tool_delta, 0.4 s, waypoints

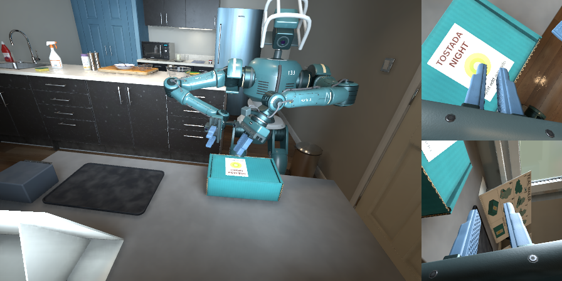R 13 346 675, -28 11 -96, -1 -99 -11, 32. L 121 351 616, -49 86 -16, -29 1 96, 15. Base. Camera 477, 2 46 89, 100 -5 0

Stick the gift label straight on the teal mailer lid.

R440531504500500500509 L460480426500500500525 B500500500
